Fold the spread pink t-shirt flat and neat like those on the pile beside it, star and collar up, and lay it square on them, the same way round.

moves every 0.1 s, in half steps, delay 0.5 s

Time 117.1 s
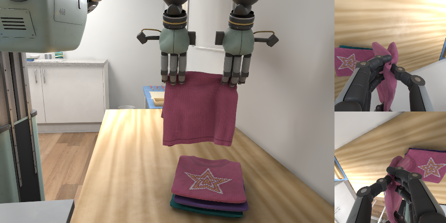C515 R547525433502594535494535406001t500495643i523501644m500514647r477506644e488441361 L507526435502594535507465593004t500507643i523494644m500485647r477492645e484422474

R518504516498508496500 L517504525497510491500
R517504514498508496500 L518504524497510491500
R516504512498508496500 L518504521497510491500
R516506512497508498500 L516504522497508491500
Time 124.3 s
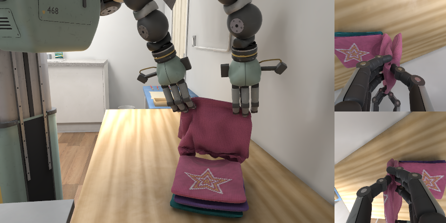C515 R555544423518594528482531407001t500495643i523501644m500514648r477506644e475453374 L516544431539589522519469593004t500507643i523495644m500485647r477492645e510428462

R499498516 L498498511501498498500 B501501492
R500498512500498500500 L497500508501498498500 B500501494
R497498508 L498500506 B500500496
R497498505500498500500 L497498505
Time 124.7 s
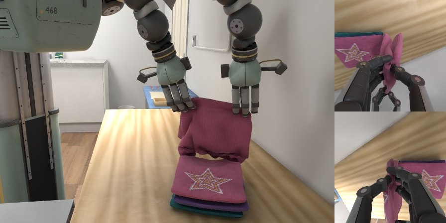C515 R555544423518595527482530407001t500495643i523501644m500514648r477506644e473453377 L516544431539589522518469593004t500507643i523495644m500485647r477492645e513428460

R496498502
hold
hold
R497498501
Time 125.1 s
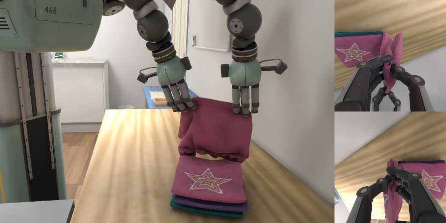C515 R555544423518594528481531407001t500495643i523501644m500514648r477506644e473453378 L516544431540589522519469593004t500507643i523495644m500485647r477492645e513428459

hold
hold
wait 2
R494502487 L496502488
R492506471 L493508474
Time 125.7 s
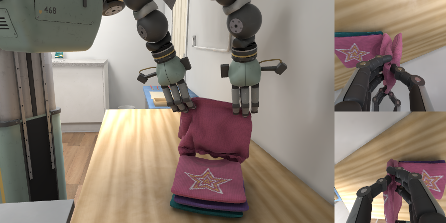C515 R555544423518594528482531407001t500495643i523501644m500514648r477506644e473454378 L516544431540589522519469593004t500507643i523495644m500485647r477492645e513428459

R491510466 L491510466
R491510466 L492508464500498500500
R493508467 L493508467
R493508467 L493508470
R492512471 L492512471
R491516473 L492516471
